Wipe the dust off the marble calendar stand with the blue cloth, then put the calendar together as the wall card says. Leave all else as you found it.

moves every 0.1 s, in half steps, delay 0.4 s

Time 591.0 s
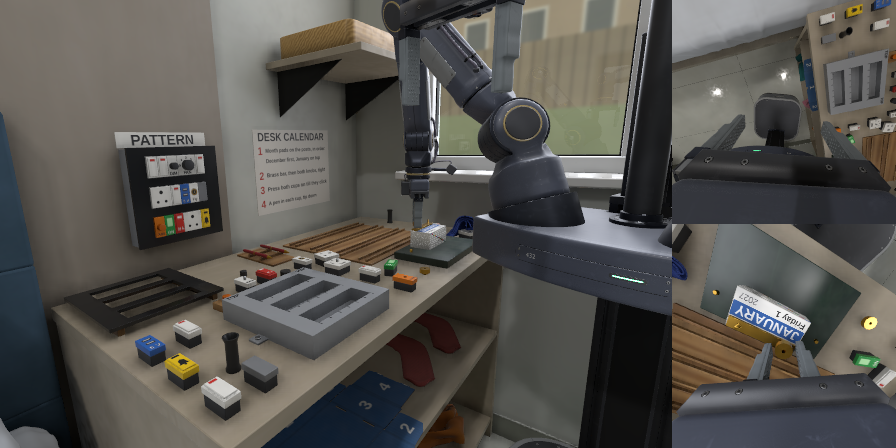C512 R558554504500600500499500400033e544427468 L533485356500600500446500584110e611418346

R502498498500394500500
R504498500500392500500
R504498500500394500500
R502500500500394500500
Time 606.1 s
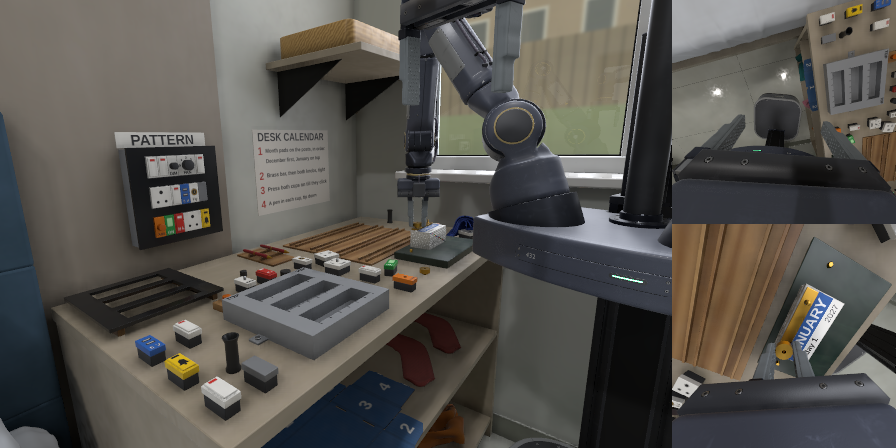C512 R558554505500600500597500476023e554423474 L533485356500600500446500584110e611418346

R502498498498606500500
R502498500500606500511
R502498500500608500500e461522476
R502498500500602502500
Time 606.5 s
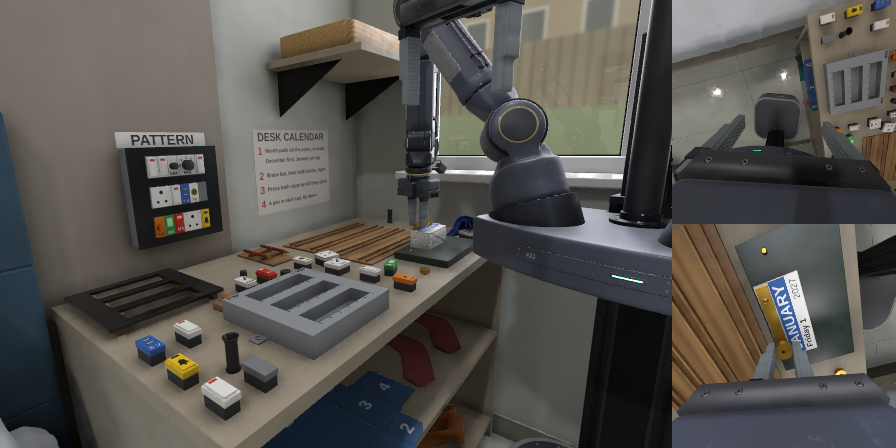C512 R558554504500600500553501415023e549425471 L533485356500600500446500584110e611418346

R502496500500564502500
R504498500500518500500
R504500500500462500500
R502500498500418500500
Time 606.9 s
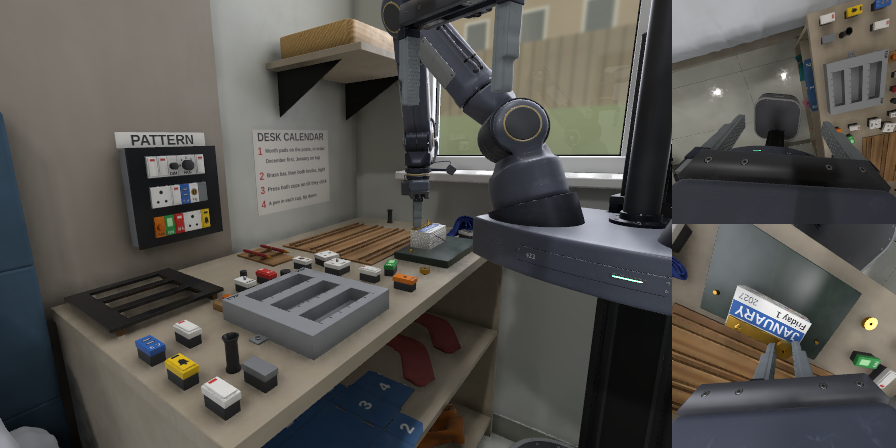C512 R558554504500600500479500402022e542429467 L533485356500600500446500584110e611418346

R502498500500394500500
R502498500500390500500
R502498500500394500500
R504498500500394500500
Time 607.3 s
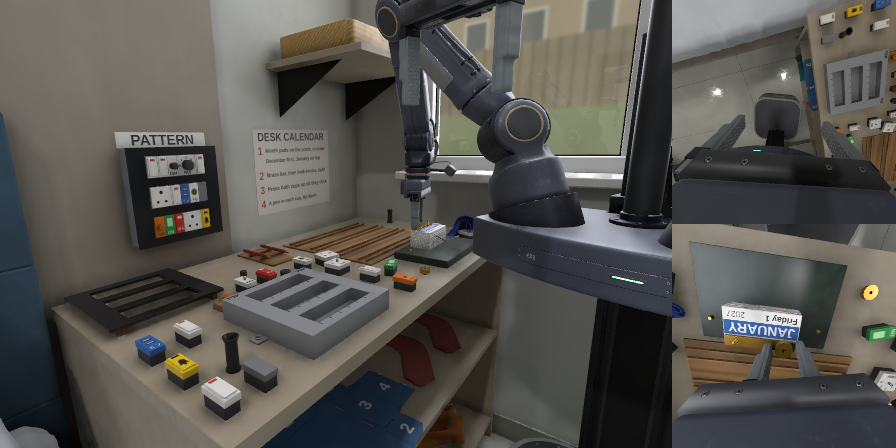C512 R557554504500600500462500408033e541430466 L533485356500600500446500584110e611418346

R504498500500394500500
R502498500500392500500
R502498500500394502500
R502498498500392502500
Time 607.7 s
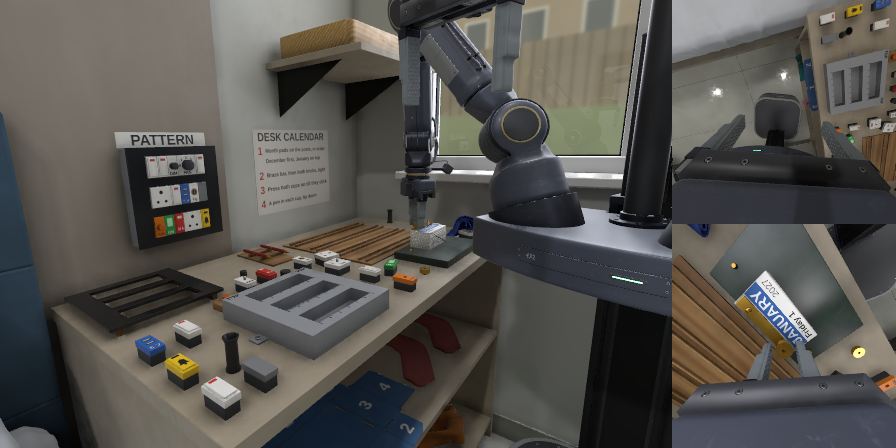C512 R557554504500600500537500407033e548426470 L533485356500600500446500584110e611418346

R504498498500394500500
R502498498500394500500
R502500500500392500500
R502500500502394500500
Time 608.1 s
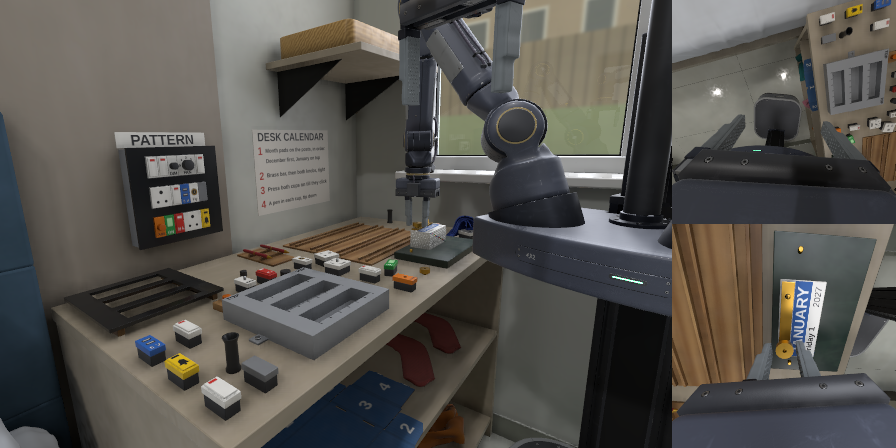C512 R557554505500600500591500459033e554424473 L533485356500600500446500584110e611418346

R502498500502394500500
R504498500500394500500
R504498500500396500500
R502498500500394500500
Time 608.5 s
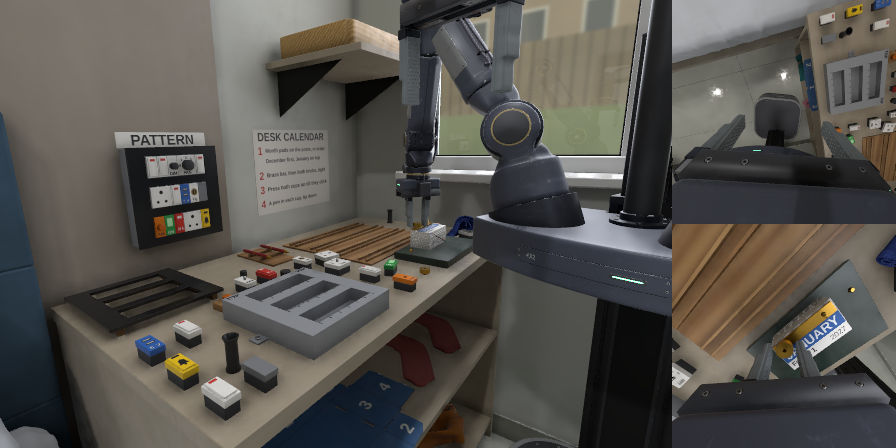C512 R557554504500600500594500534033e558423476 L533485356500600500446500584110e611418346

R502498498500394500500
R502500500500394500500
R502500500500394500500
R502498500500394500483
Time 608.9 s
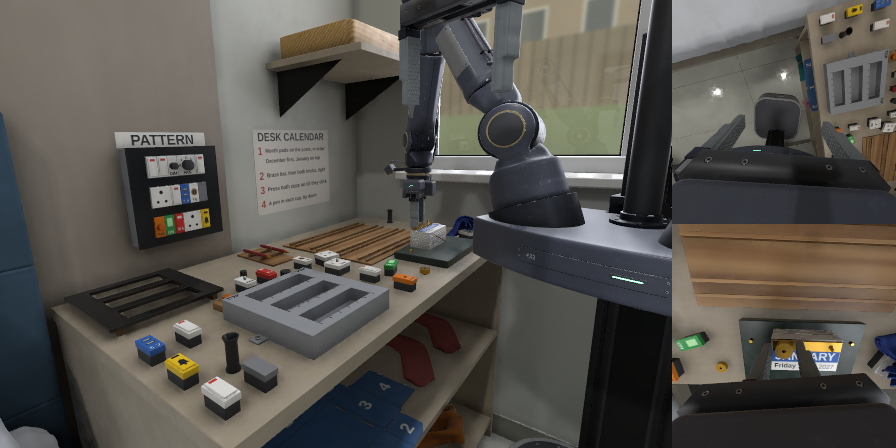C512 R558554505500600500544500590033e562422477 L533485356500600500446500584110e611418346

R502498500500392500500
R504498498500400500500
R504498500500436500500
R502498500500476502500
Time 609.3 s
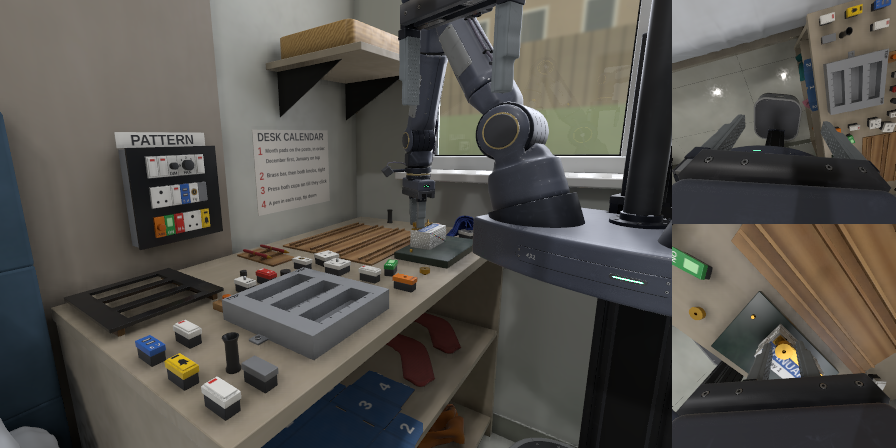C512 R557554504500600500469500595033e564422479 L533485356500600500446500584110e611418346

R502498500500496502500
hold
R502498500500500500490
hold
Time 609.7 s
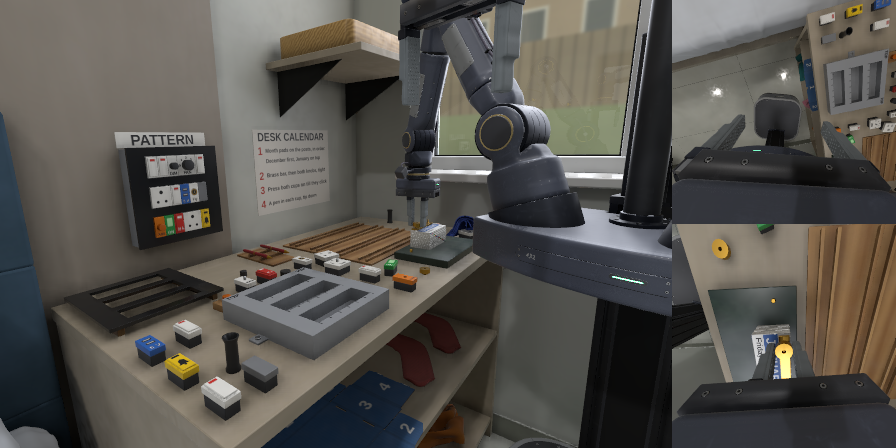C512 R557554504500600500418500557024e566421480 L533485356500600500446500584110e611418346

hold
R502498500500544500500
R502498500500586500500
R502498500500606500500
R502498500500606500500
R502498500500608500500
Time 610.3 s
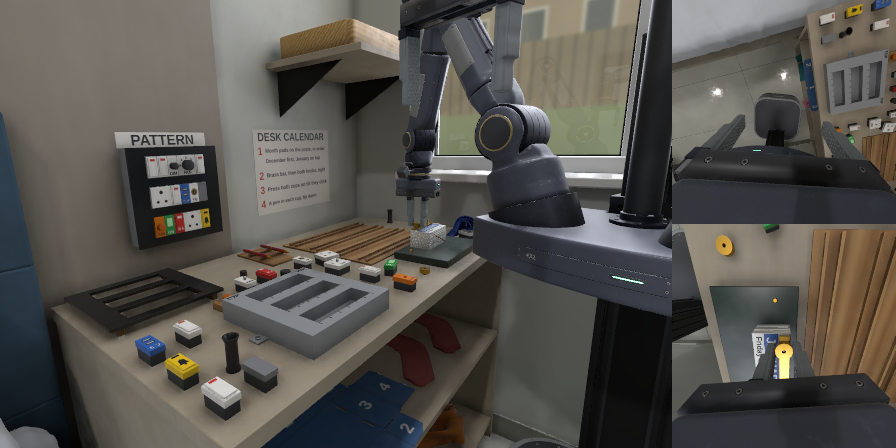C512 R557554504500600500416500555024e567421480 L533485356500600500446500584110e611418346

R504498500500608500500
R504498500500608500500
R504498498500608500500
R502498498500608500500
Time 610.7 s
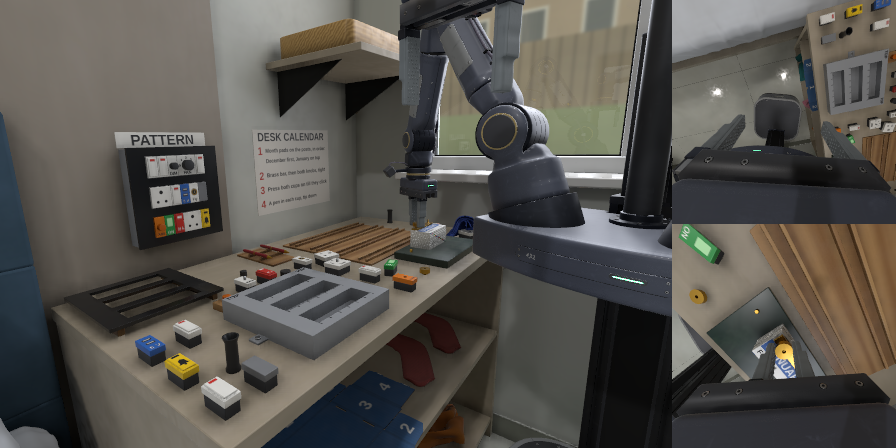C512 R557554504500600500469500595024e564422479 L533485356500600500446500584110e611418346

R502498498500608500500
R502498498500606500500e477504489
R502498498500602500500
R502498498500578500500
